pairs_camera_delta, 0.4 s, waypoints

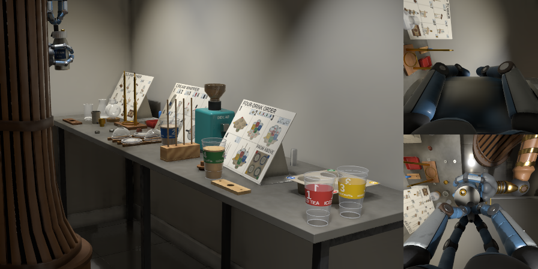R -772 -598 3096, -1 98 20, -97 -5 22, 11, tips 0 -14 177, 15 0 178, 0 17 178, -16 0 178. L -705 -434 3148, 84 -12 53, -40 -80 45, 36, tips 0 31 175, 21 5 170, -5 -24 170, -22 -8 170. Base. Camera 604, 1 -98 -19

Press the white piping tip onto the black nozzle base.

R: position x=+0 y=+0 z=+0 rotation rx=-0.1 ry=+0.0 rz=-0.2 grip=-11 thumb thumb_x=+0 thumb_y=+22 thumb_z=-15 index index_x=-35 index_y=+0 index_z=-26 middle middle_x=+0 middle_y=-33 middle_z=-24 ring ring_x=+34 ring_y=+0 ring_z=-25 | L: position x=+0 y=-4 z=-1 rotation rx=-0.1 ry=-0.5 rz=+1.7 grip=-15 thumb thumb_x=+0 thumb_y=-19 thumb_z=-9 index index_x=-17 index_y=-5 index_z=-8 middle middle_x=+6 middle_y=+19 middle_z=-9 ring ring_x=+18 ring_y=+9 ring_z=-8 | base forward=+0 left=+0 turn_left=+0.0
